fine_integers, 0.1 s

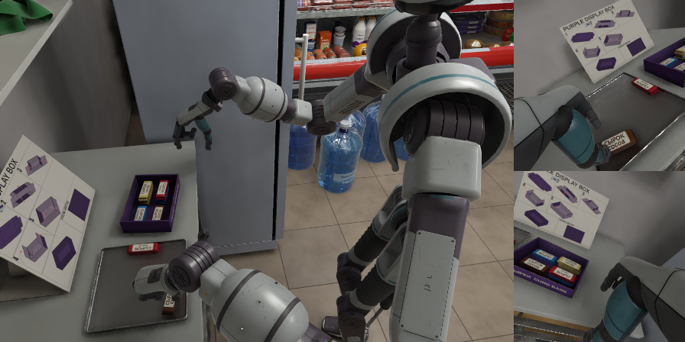R 670 -175 140, -2 10 -99, 100 8 -1, 56, tips 22 6 153, 21 110 155, 9 54 93. L 601 376 68, 2 -17 -99, -100 -8 0, 21, tips 21 -29 154, 22 -87 154, 8 -54 93. Base. Camera 276 881 948, 12 -75 -65, -99 -15 -1
67049,-17479,13952,-20714,-22479,-929,5602,2157,589,15333,2137,11039,15474,856,5422,9332,60081,37578,6814,22251,-20447,1930,2133,2130,-2870,15367,2244,-8696,15448,846,-5390,9295,0,0,0

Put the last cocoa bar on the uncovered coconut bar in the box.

67044,-17466,13959,-20713,-22481,-924,5573,2164,592,15338,2139,11105,15494,807,5432,9321,59998,37123,6560,22276,-20425,1901,2092,2143,-2803,15370,2229,-8657,15446,862,-5388,9301,-2,-1,1
